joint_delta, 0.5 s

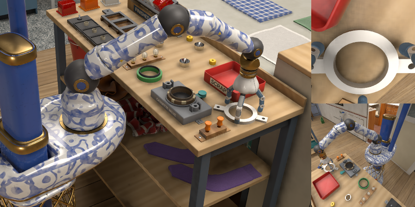R joints 38 49 16 74 -15 58 74, 561 -270 24, 0 -1 -100, -5 -100 1, 123, tips 0 -72 148, 59 33 147, -60 34 147. Torso joints 519. Base. Camera -722 -1158 1099, 57 59 -57, 74 -67 5

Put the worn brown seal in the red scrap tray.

R512320489705519307571507t500499499i505503500m497503499 B500500500
